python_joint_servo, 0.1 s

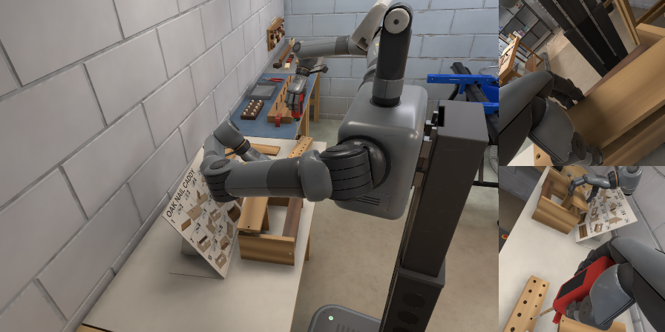R joints 53 101 -68 76 147 -81 -100, 453 -536 250, 4 3 -100, 18 98 4, 35, tips 17 20 124, 26 71 125, 6 72 125, -14 64 121. L joints 73 21 -79 64 -66 93 61, 427 -65 165, -2 -3 -100, 99 14 -2, 69, tips 17 -5 124, 28 -91 125, 6 -90 125, -16 -89 121. Torso joints 781. Base. Camera -7 775 892, 41 -72 -57, -89 -44 -8
right.servo_j([0.929, 1.764, -1.187, 1.324, 2.570, -1.414, -1.753])
right.gripper.move(0.035)
right.move_thumb(0.017, 0.020, 0.124)
right.move_index(0.026, 0.071, 0.125)
right.move_middle(0.006, 0.072, 0.125)
right.move_ring(-0.014, 0.064, 0.121)
left.servo_j([1.268, 0.372, -1.371, 1.119, -1.151, 1.624, 1.066])
left.gripper.move(0.069)
left.move_thumb(0.017, -0.005, 0.124)
left.move_index(0.028, -0.091, 0.125)
left.move_middle(0.006, -0.090, 0.125)
left.move_ring(-0.016, -0.089, 0.121)
torso.move(0.781)
base.move(0.000, 0.000, 0.000)

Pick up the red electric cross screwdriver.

right.servo_j([0.930, 1.768, -1.187, 1.329, 2.571, -1.413, -1.752])
right.gripper.move(0.020)
right.move_thumb(0.026, 0.071, 0.100)
right.move_index(0.023, 0.039, 0.113)
right.move_middle(0.006, 0.052, 0.118)
right.move_ring(-0.014, 0.061, 0.119)
left.servo_j([1.251, 0.356, -1.386, 1.096, -1.165, 1.608, 1.050])
left.gripper.move(0.054)
left.move_thumb(0.020, -0.042, 0.118)
left.move_index(0.026, -0.067, 0.124)
left.move_middle(0.007, -0.078, 0.123)
left.move_ring(-0.018, -0.084, 0.121)
